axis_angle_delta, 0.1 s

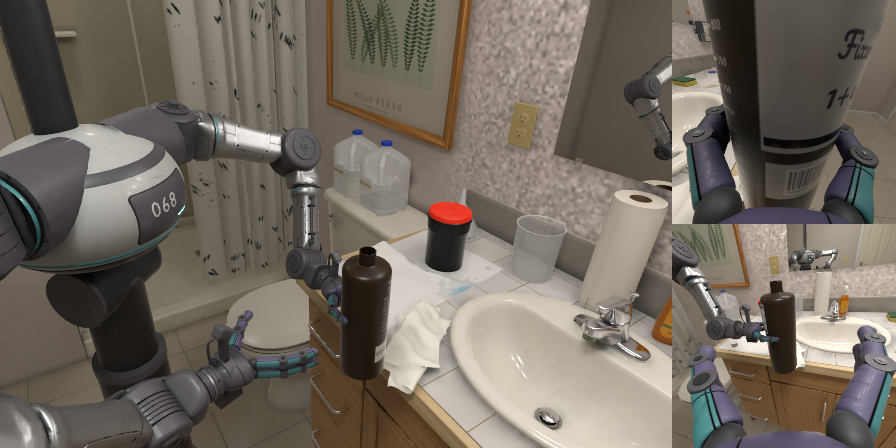R 296 -66 277, 47 88 0, 88 -47 0, 83, tips 0 -59 90, 8 58 91, -8 58 92. L 372 118 187, 76 -65 -1, -65 -76 -2, 70, tips 0 41 96, 8 -40 97, -8 -40 97. Camera 456 -468 654, -19 87 -46, 97 22 1

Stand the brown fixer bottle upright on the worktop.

right position: 0.0 0.0 0.0; thumb: 0.0 0.0 0.0; index: 0.0 0.0 0.0; middle: 0.0 0.0 0.0
left position: 0.8 4.5 -0.3; rotation: -0.05 -0.02 1.00 9.0; gripper: 5.5; thumb: 0.0 -4.3 -0.9; index: 0.0 3.7 -0.5; middle: 0.0 3.6 -0.5
